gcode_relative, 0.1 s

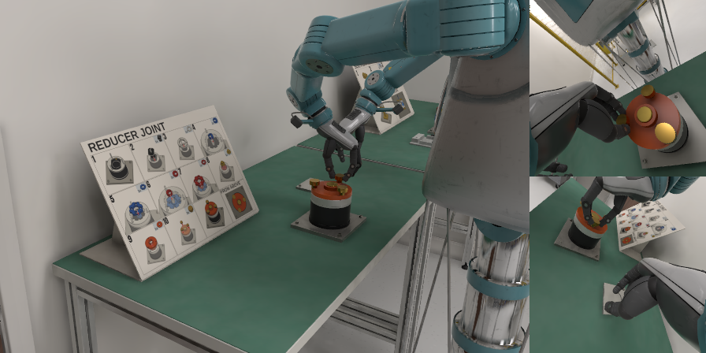R 528 -146 104, 0 0 -100, 25 97 0, 10, tips 16 29 124, 15 65 126, 7 43 74. L 421 21 121, 0 0 -100, 84 54 0, 17, tips 15 -30 124, 24 -62 125, 6 -62 125. Base. Camera -364 1022 589, 68 -64 -36, -68 -73 3

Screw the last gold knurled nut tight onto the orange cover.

T1 G91 G1 X0.0 Y0.0 Z0.0 A0.0 B0.0 C0.0 S10.6
T2 G91 G1 X-0.8 Y0.2 Z0.1 A-0.1 B0.1 C-2.0 S19.1
T2 M100 (thumb) 0.0 2.2 0.1
T2 M100 (index) 0.0 -1.3 0.0
T2 M100 (middle) 0.0 -1.7 0.1
